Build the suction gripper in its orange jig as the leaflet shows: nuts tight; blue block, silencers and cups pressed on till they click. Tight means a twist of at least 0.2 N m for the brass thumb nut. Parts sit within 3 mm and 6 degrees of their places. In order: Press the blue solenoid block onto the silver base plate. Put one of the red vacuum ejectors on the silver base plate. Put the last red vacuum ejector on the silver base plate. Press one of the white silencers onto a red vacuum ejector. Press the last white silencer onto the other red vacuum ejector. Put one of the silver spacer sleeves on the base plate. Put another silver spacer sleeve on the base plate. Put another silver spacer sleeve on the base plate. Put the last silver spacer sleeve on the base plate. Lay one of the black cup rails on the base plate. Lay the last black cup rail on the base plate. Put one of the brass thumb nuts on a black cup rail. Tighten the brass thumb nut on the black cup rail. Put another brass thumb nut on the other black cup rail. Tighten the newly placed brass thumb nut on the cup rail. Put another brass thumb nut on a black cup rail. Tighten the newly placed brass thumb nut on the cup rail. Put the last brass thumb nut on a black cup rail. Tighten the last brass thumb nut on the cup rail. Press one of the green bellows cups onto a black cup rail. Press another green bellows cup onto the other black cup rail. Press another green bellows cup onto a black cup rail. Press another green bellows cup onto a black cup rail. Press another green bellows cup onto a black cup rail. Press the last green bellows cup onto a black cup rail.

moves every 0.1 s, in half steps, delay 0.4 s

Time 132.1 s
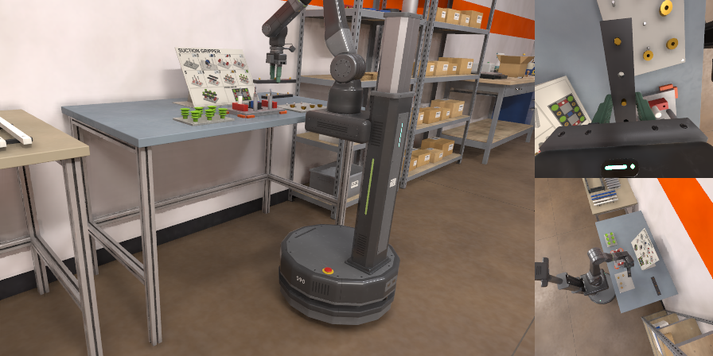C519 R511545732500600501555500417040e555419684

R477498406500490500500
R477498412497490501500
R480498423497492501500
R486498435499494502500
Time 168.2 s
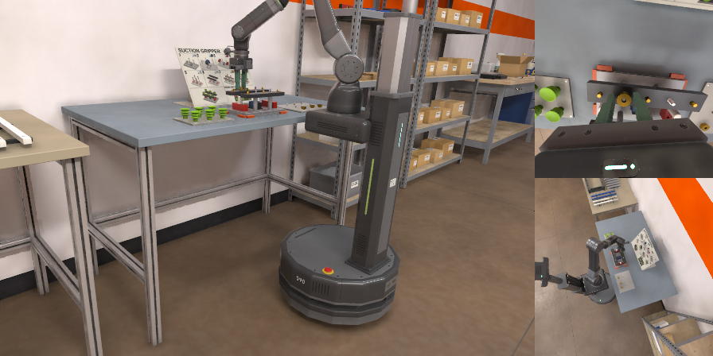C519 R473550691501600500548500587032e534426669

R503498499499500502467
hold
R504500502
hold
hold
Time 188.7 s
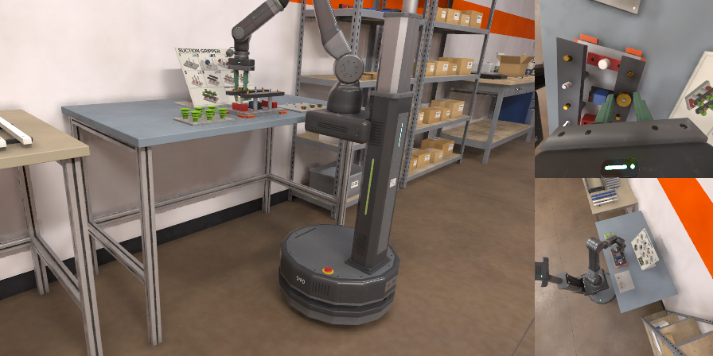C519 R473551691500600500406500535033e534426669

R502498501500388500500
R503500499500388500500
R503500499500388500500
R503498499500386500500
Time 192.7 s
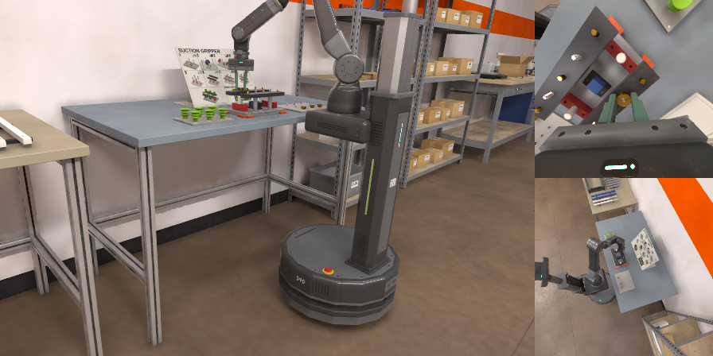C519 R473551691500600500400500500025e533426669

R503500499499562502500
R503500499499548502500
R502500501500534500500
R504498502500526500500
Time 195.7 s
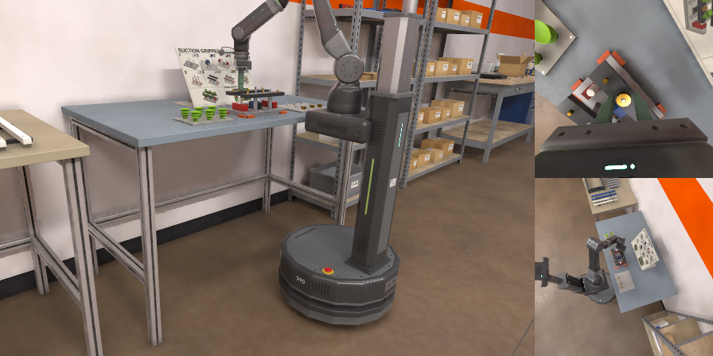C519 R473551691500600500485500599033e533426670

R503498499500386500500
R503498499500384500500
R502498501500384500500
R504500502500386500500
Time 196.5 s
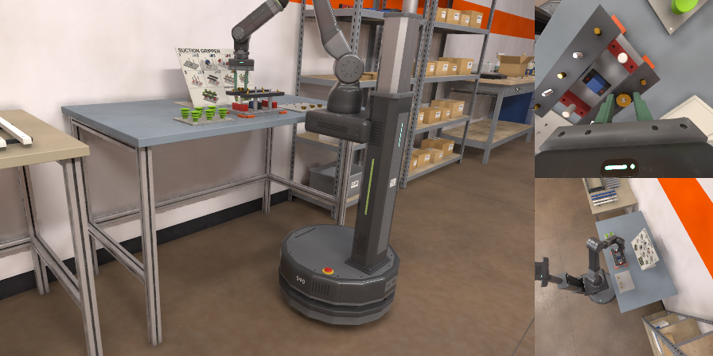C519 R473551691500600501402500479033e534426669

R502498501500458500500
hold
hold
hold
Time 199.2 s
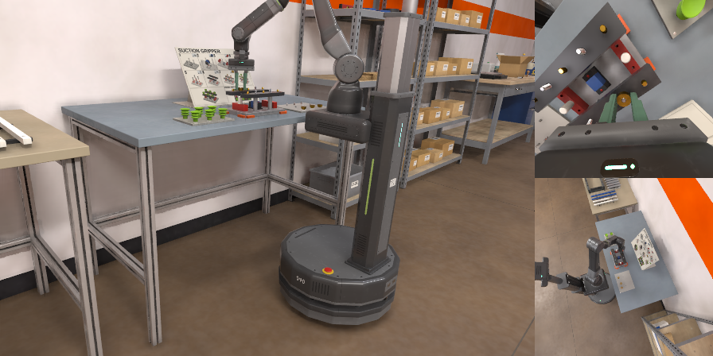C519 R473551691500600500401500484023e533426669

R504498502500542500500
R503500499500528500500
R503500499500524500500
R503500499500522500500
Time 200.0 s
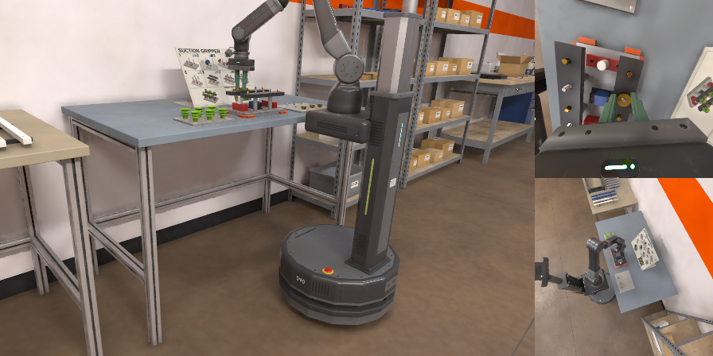C519 R473551691500600500414500551024e534426669

R504498502500570500500
R504500502500560500500
R503500499500542500500
R503498499500528500500
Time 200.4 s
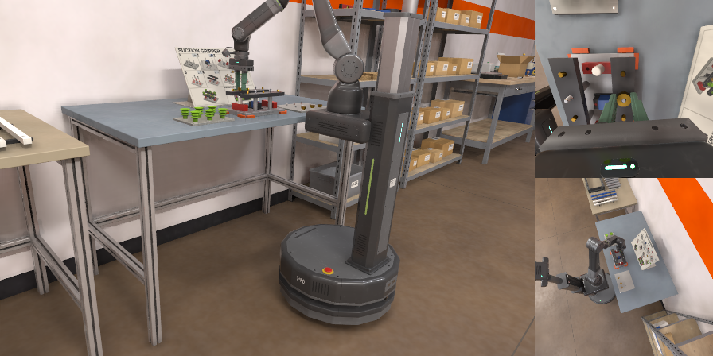C519 R473551691500600500430500571025e534426669

R502498501500524500500
R502498501500524500500
R502498501500522500500
R502498501502516501500
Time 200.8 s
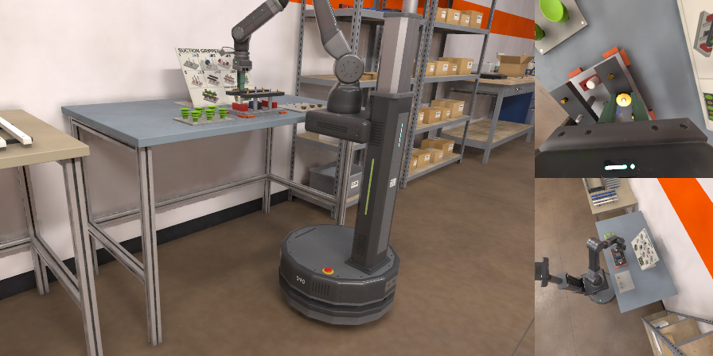C519 R473551691500600500465500594025e533426670

hold
hold
R503498499500502500500
hold
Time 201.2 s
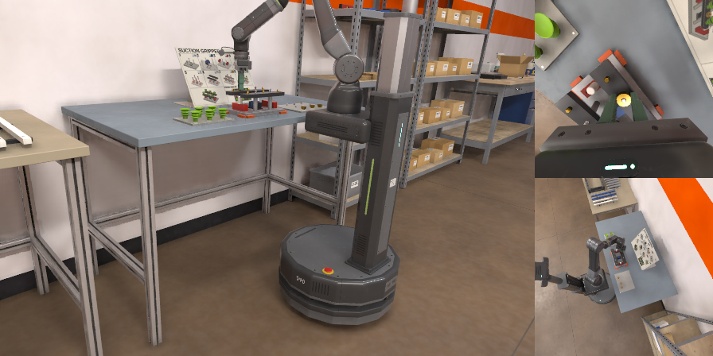C519 R473551691501600500483500599023e533426670

R502498501500502500510
hold
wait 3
R503500499
R503500499499474502500
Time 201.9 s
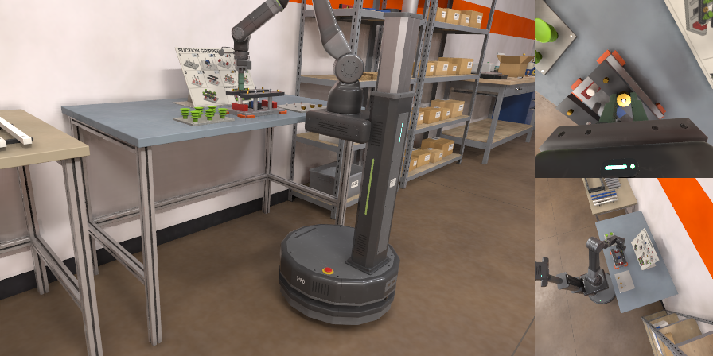C519 R473551691501600500486500599023e533426669

R503500499499428502500
R504498502500396500500
R502498501500386500500
R502498501500386500500
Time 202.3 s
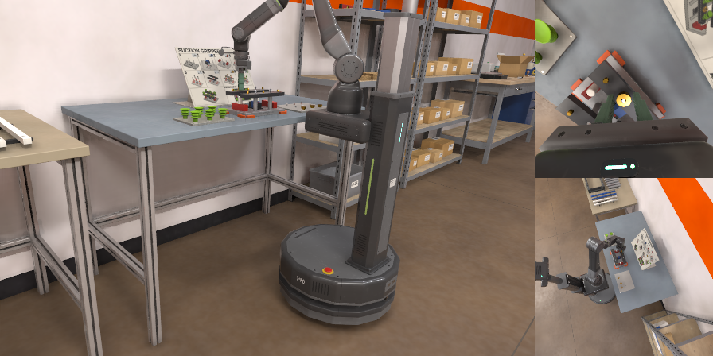C519 R473551691501600500484500599033e533426669

R503498499500386500500
R503498499500384500500
R502500501500384500500
R502500501500386500500
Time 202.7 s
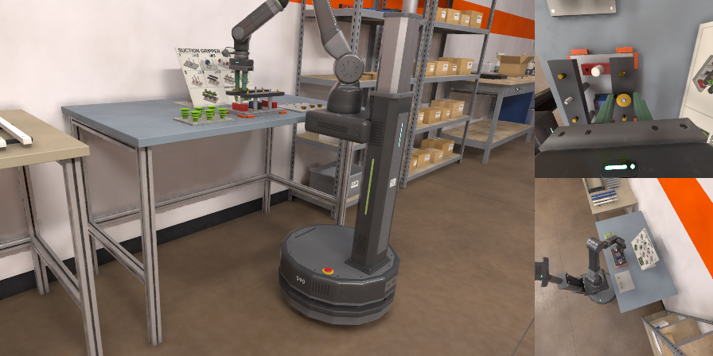C519 R473551691500600500420500560033e534426669

R502498501500386500500
R503498499500384500500
R503498499500384500500
R503498499500412500500
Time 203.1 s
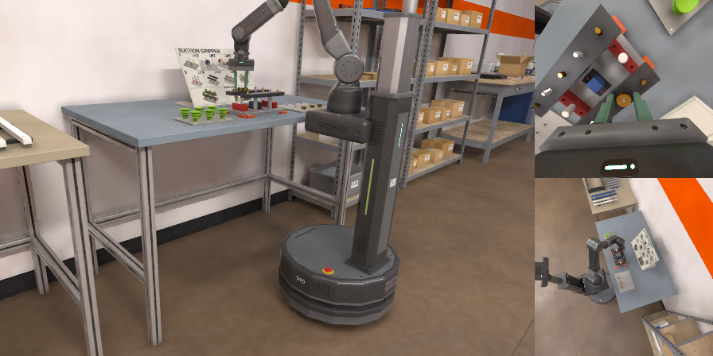C519 R473552691500600500402500478033e534426669

R504498502500458500500
hold
hold
R503500499500500500500
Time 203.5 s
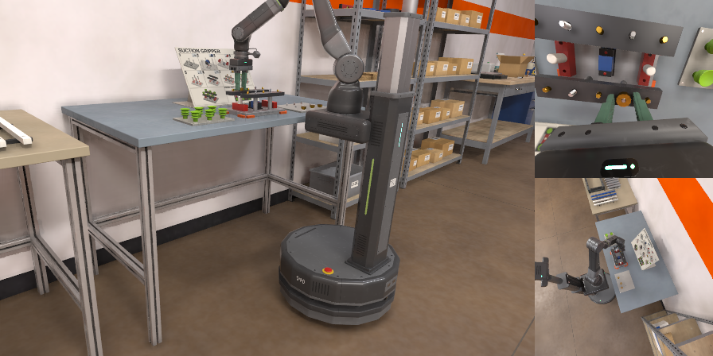C519 R473551691500600500451500413033e534426669

hold
hold
R502498501500500500467
hold
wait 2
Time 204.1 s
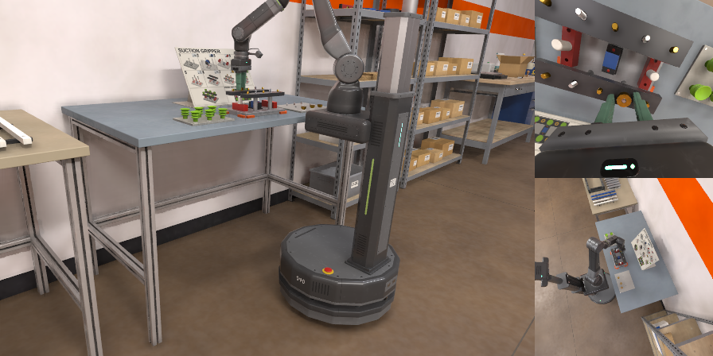C519 R473552691500600500461500408033e534426669

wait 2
R502498501500516500500
R502498501500544500500
R502498501501562503500
R503498499501568503500
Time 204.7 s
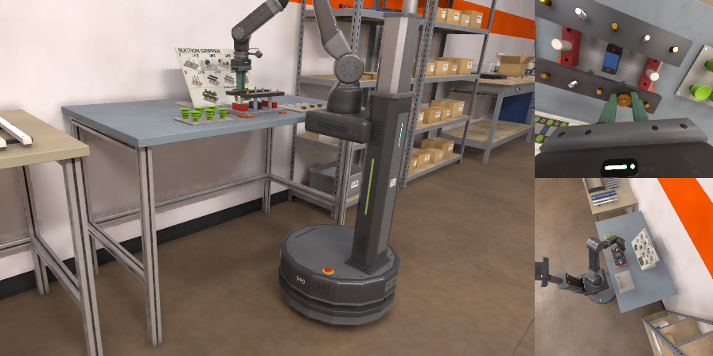C519 R473551691500600500461500408025e534426669

R504498500500570500500
R503498499498572499500
R502500501500560500500
R502500501500542500500
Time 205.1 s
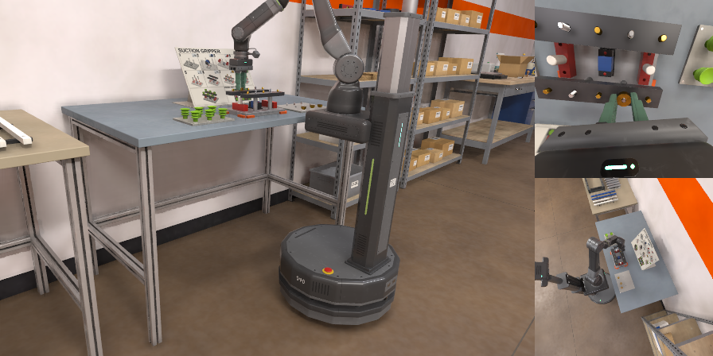C519 R473551691500600500438500422024e534426669

R503500499500528500500
R502498501500524500500
R502498501500522500500
R502498501499522502500
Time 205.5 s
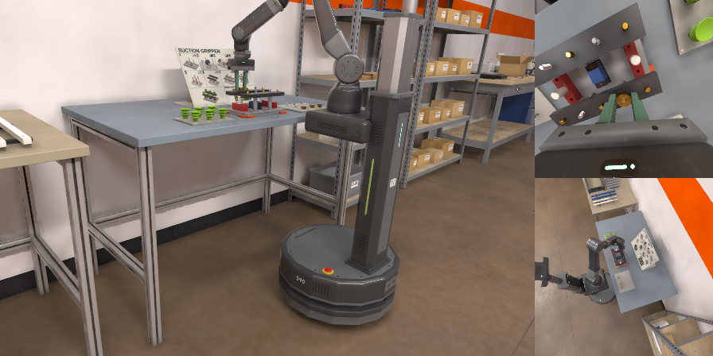C519 R473551691500600500408500460025e534426669

R503498499499532502500
R503498499500552500500
R502498501500568500500
R504500502500572500500
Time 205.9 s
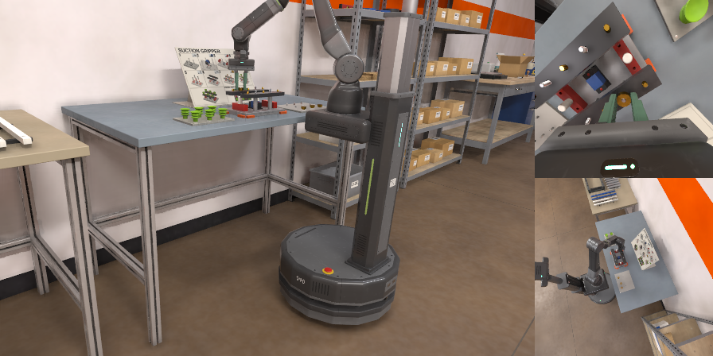C519 R473551691501600500402501479024e533426669

R504500502500560500500
R503498499500540500500
R503498499500528500500
R503498499500524500500
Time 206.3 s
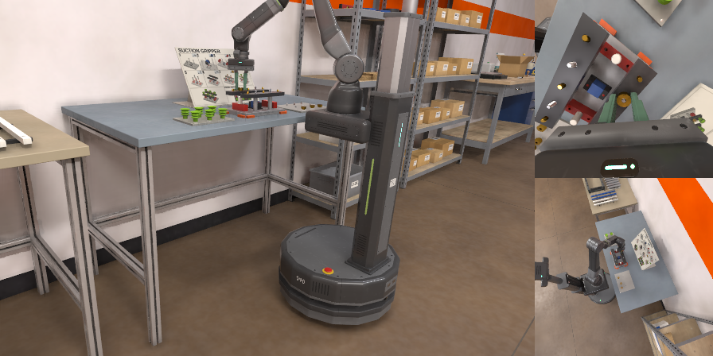C519 R473551691500600500401500514025e534426669

R502498501500522500500
R502498501500522500500
R503498499500534500500
R503498499500552500500
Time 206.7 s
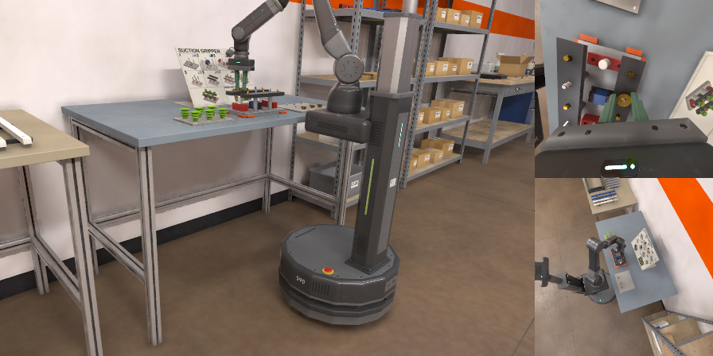C519 R473551691500600500412500547024e534426669

R502498501500566500500
R504498502500570500500
R504500500502560501500
R503500499502542501500
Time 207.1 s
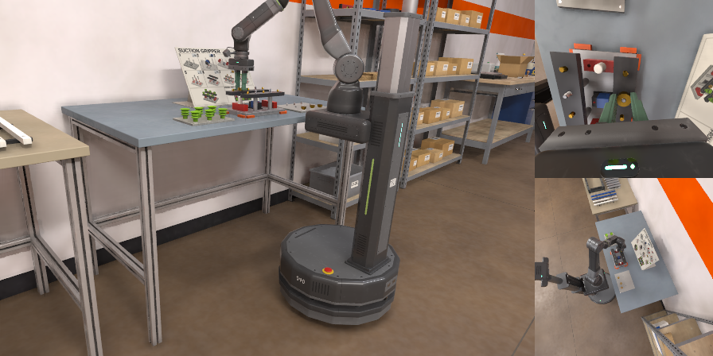C519 R473551691501600500422500563024e533426669

R503498499500528500500
R503498499500524500500
R503498499499524502500
R503498499499522502500
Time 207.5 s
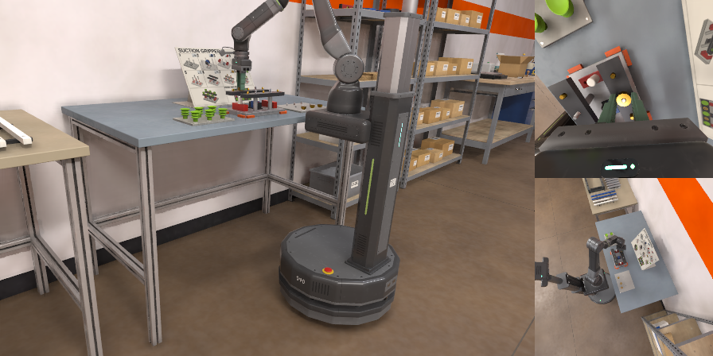C519 R473551691500600500460500591025e534426669

R504498500500516500500
R503498499500508500500
hold
hold
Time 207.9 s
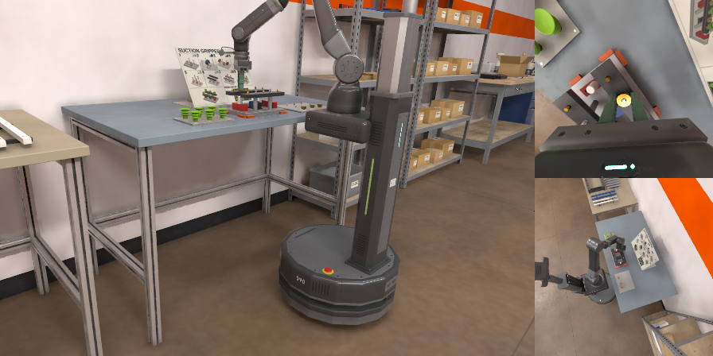C519 R473551691500600500479500598024e534426669

R503498499500502500510
hold
hold
R502498501500500500500
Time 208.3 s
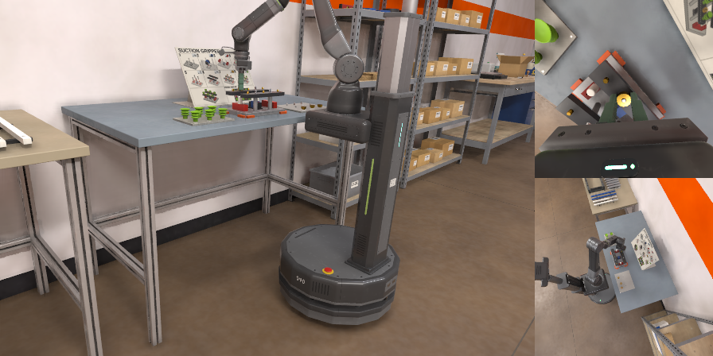C519 R473551691500600500486500599023e534426669

R502500501500482500500
R502500501500450500500
R504498502500426500500
R504498502500420500500
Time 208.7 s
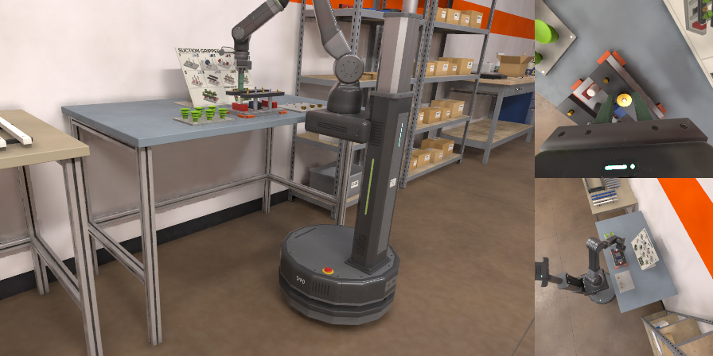C519 R473551691500600500487500599033e534426669

R503498499500438500500
R503500499500470500500
hold
R502498501
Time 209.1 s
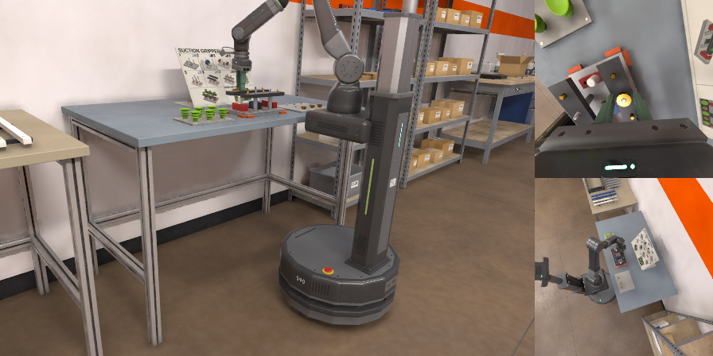C519 R473551691500600500449500586033e534426669

hold
R502498501500500500467
hold
hold
hold
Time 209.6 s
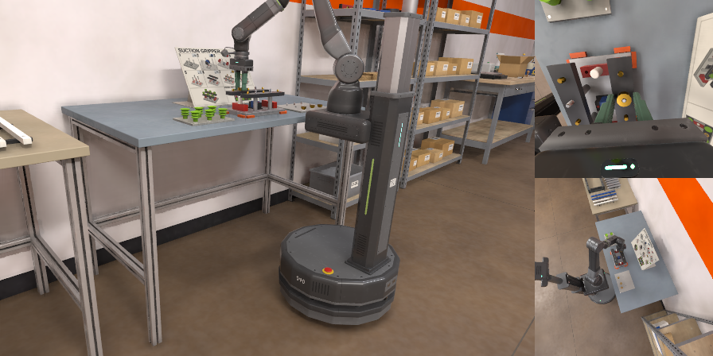C519 R473551691500600500432500573033e534426669

hold
hold
hold
hold
R503498499499516502500
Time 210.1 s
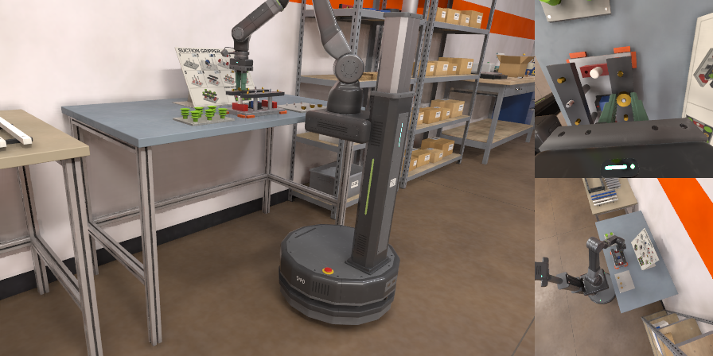C519 R473551691500600500432500573024e533426669

R503498499499528502500
R502498501500522500500
hold
R503500499500504500500
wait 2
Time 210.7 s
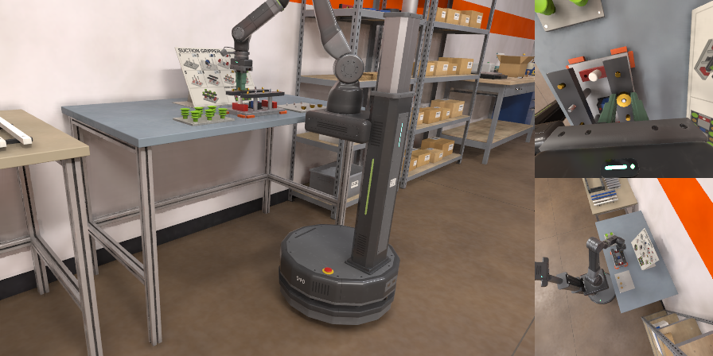C519 R473551691500600500441500581025e534426669

R503498499500502500515
hold
hold
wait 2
R504500502
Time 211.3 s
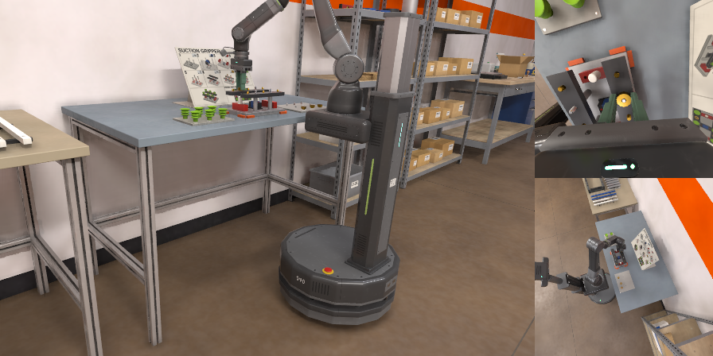C519 R473551691500600500443500582025e534426669

R504488502
R502468501
R508460502500494500500
R521472508500484500500
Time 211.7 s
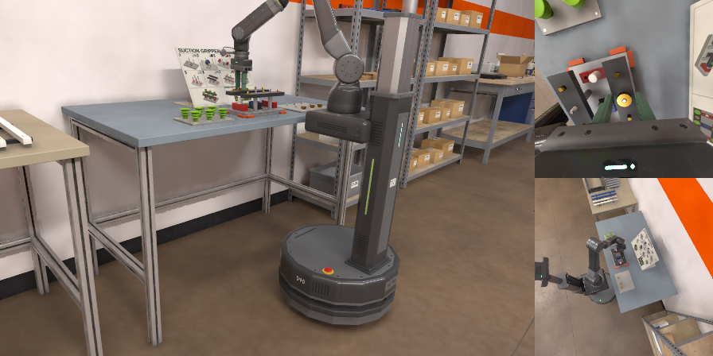C519 R473551691500600500443500582040e534426669

R539488515500472500500
R556498521500458500500
R574502526500444500500
R589504533500434500500
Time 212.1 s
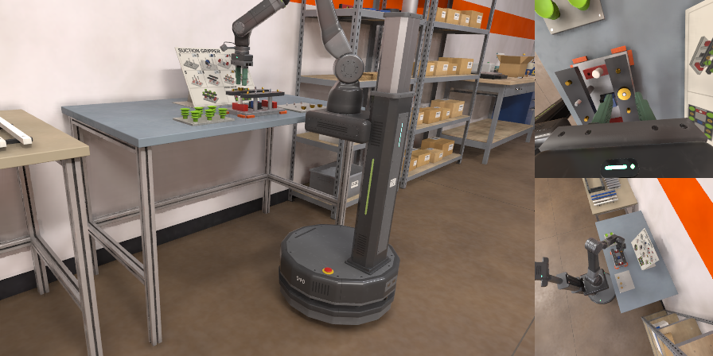C519 R474546691500600500440500580040e537424669

R598506536500426500500
R600508536500424500500
R598508536500424500500
R598508536501424498500
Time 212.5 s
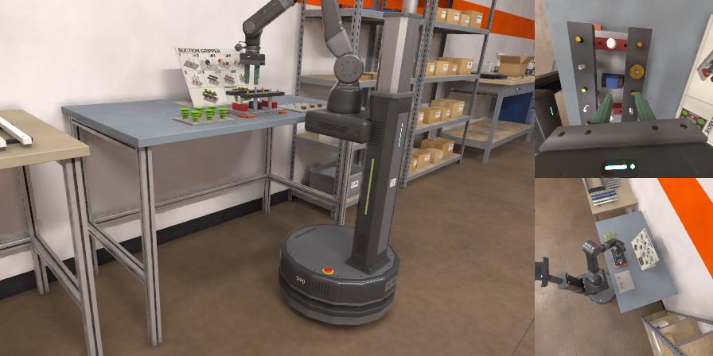C519 R487545696500600500416500555040e545421671

R598510536501422498500
R598512537501422498500
R596514536501426498500
R590518534500430500500
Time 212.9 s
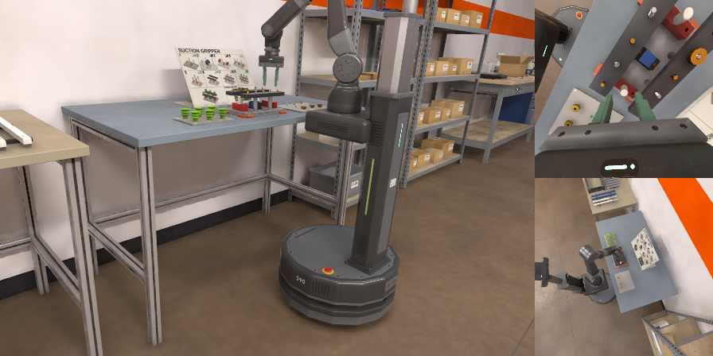C519 R508547704499600500400499501040e557417673

R581524529502436501500
R570530526503444499500
R556536521501456498500
R543540517501466498500
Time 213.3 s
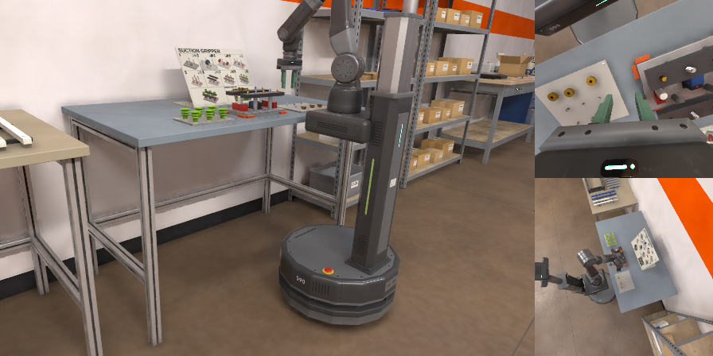C519 R529550712500600500415499447040e565415675

R531540513501474498500
R522540509501482498500
R513534504503490499500
R506524501
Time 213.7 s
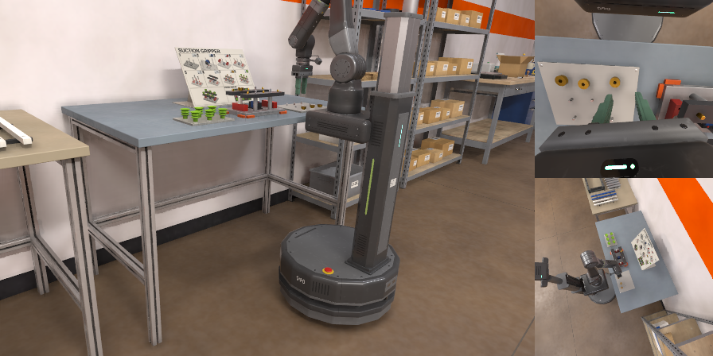C519 R543557717499600499441499419040e565416680

R503514499500498500500
R502506501
hold
R500500500
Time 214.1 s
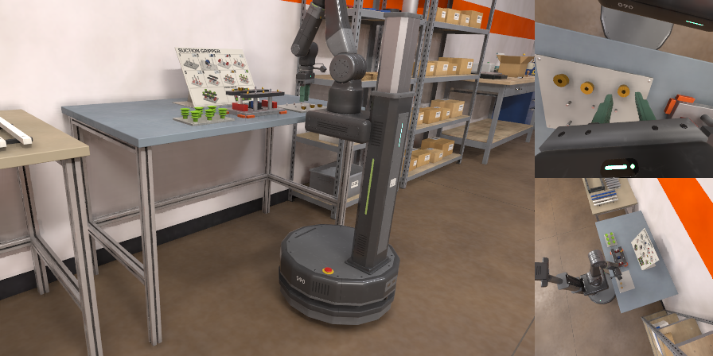C519 R548565719500600500451500413040e558419688

hold
hold
hold
hold
hold
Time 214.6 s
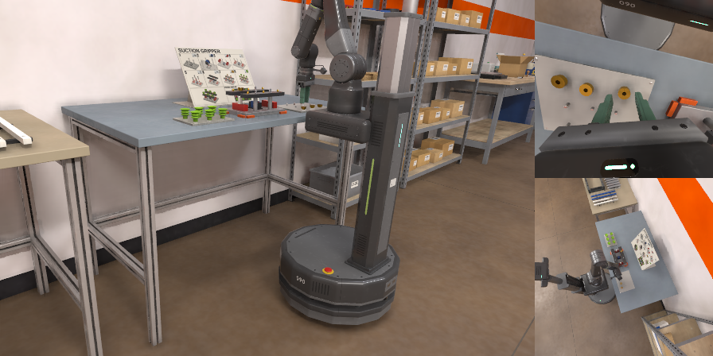C519 R548567719500600500452500412040e556420691

R501500498
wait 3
R498518499
R498534499
R500532500
R501520498
R501510498
hold
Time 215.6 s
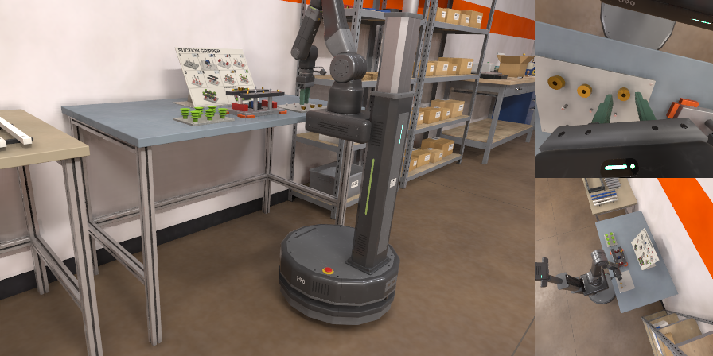C519 R547569719500600500452500412040e554421692

hold
hold
R500500500500500500460
hold
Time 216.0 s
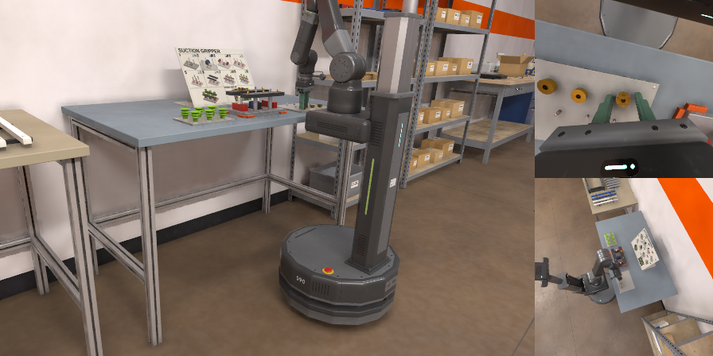C519 R547573719500600500452500412040e548425697

hold
hold
hold
hold
hold
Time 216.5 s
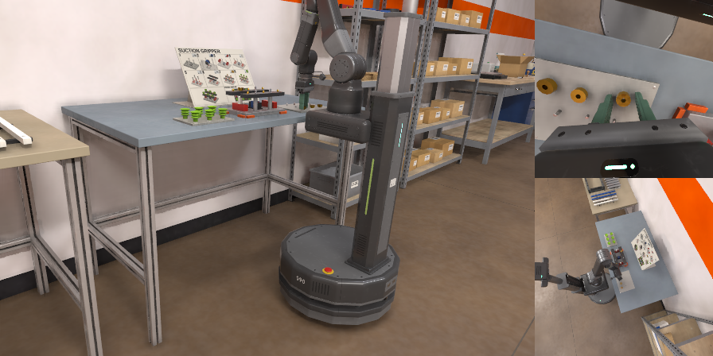C519 R547574719500600500452500412039e548425697

hold
R501482498
R501464498
R495452493500492500500
R485446486500480500500
R473444478500464500500
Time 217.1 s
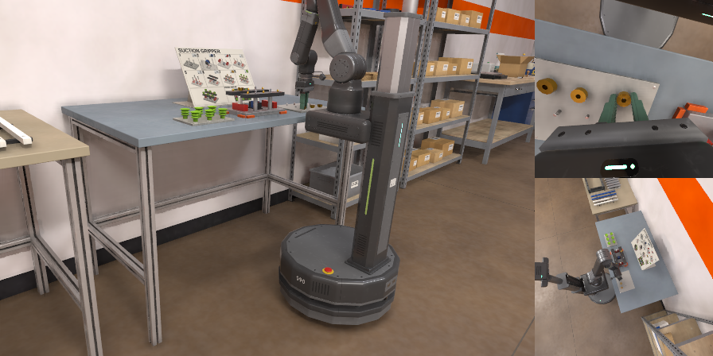C519 R547573719500600500452500412024e548425697

R464448469500452500500
R453452461500438500500
R444456455500428500500
R443460454500424500500
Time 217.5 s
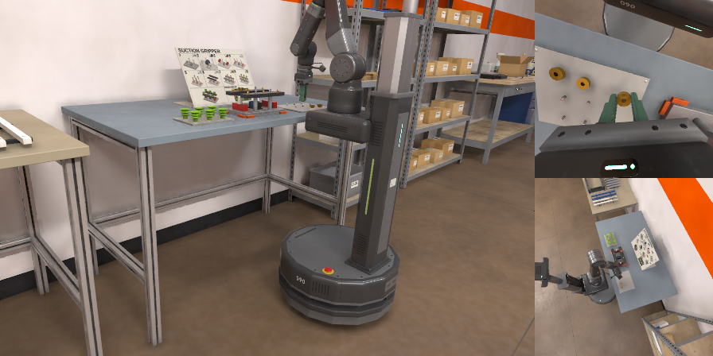C519 R545562717500600500461500408024e558419687

R443466454497424501500
R443470454497424501500
R441476453497424501500
R441484453500424500500
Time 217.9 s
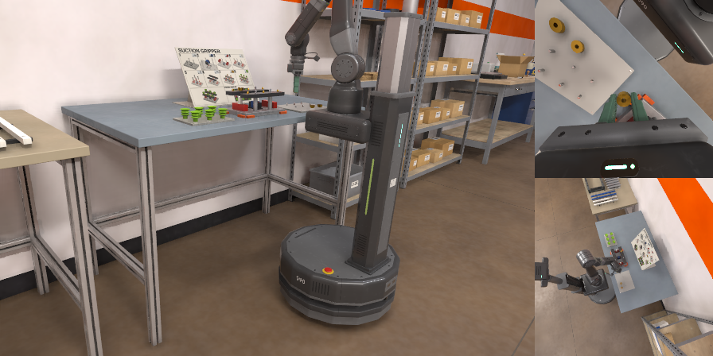C519 R534552708500600501509501400024e567415674

R441490453500424500500
R443492454497424501500
R442494455497424501500
R442498455499424502500
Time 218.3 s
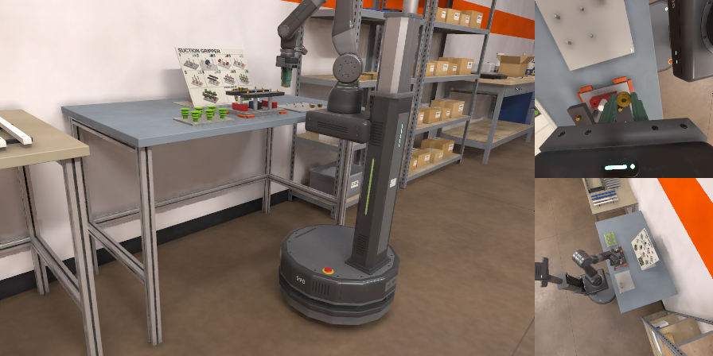C519 R522546698500600500561500421024e570414669

R443498454500426500500
R446498455500428500500
R449498459499434502500
R457498465499442502500
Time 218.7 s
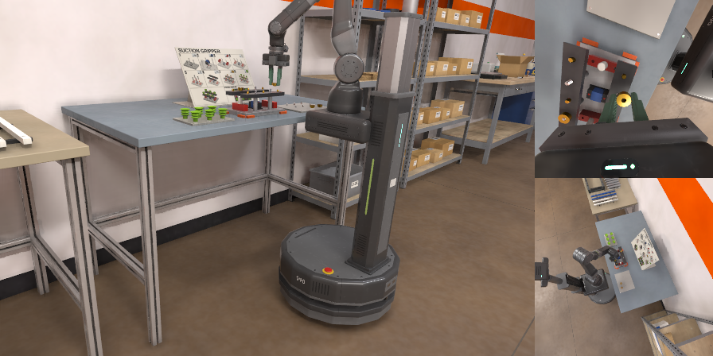C519 R509545688500600500595500468024e565415667

R465498471500450500500
R471498477500462500500
R479500483497472501500
R486500488497480501500
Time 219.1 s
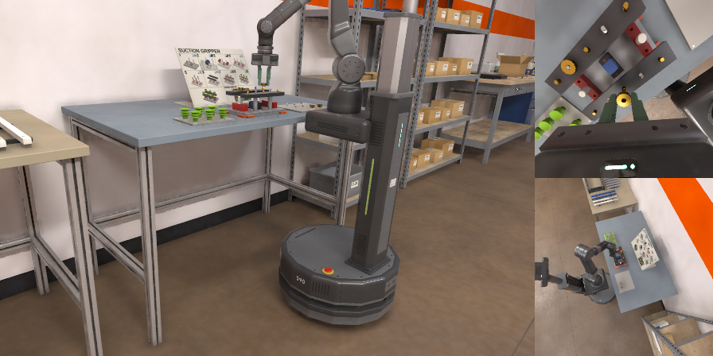C519 R497544679500600500598500519024e558416664

R492498494500488500500
R497498496500494500500
R499500497500496500500
R500504500
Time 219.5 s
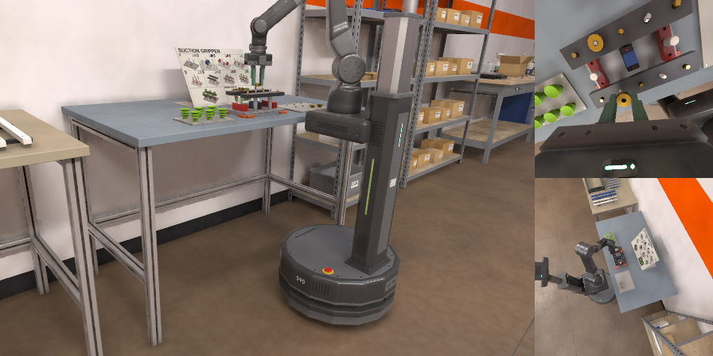C519 R491544674500600500589500545024e553418662

R502506501
R502506501
R502504501
R502502501
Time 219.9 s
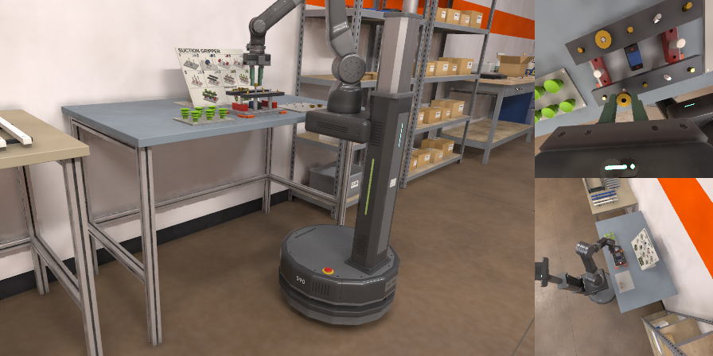C519 R490545673500600500587500550024e552418662

hold
R502500501
hold
hold
